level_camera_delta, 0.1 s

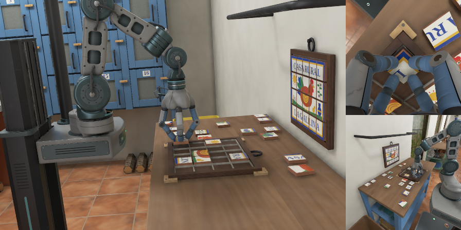R -2 351 1227, 0 100 0, 100 0 2, 30, tips 0 -24 157, 25 0 157, 0 24 157, -24 0 157. Base. Camera 1224, -2 22 97, 100 8 0

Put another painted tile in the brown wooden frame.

R500500500500500500485t500512494i480500491m500481491r519500491 B500500500
